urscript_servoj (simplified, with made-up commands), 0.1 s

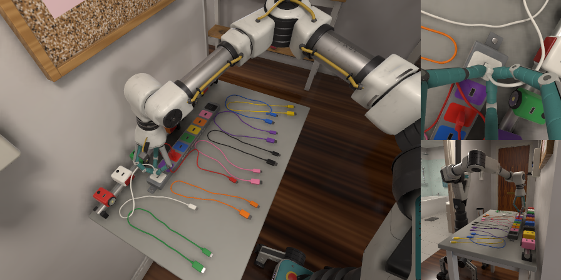R joints 108 30 -108 103 95 -66 74, 633 -33 56, 9 15 -98, 99 -7 8, 1, tips 0 -13 197, 4 3 199, -3 3 199. Torso joints 276. Base. Camera 277 201 681, 32 -53 -79, -88 -47 -4
servoj([1.8775, 0.5216, -1.8917, 1.7927, 1.6605, -1.1495, 1.2991])
rq_move(253)
set_thumb([0.000, -0.013, 0.197])
set_index([0.004, 0.003, 0.199])
set_middle([-0.003, 0.003, 0.199])
set_torso([0.276])
set_base([0.000, 0.000, 0.0000])

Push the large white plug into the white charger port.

servoj([1.8732, 0.5243, -1.8961, 1.7989, 1.6529, -1.1448, 1.3039])
rq_move(151)
set_thumb([0.000, 0.025, 0.179])
set_index([-0.044, -0.026, 0.164])
set_middle([0.045, -0.026, 0.163])
set_base([0.000, 0.000, 0.0002])
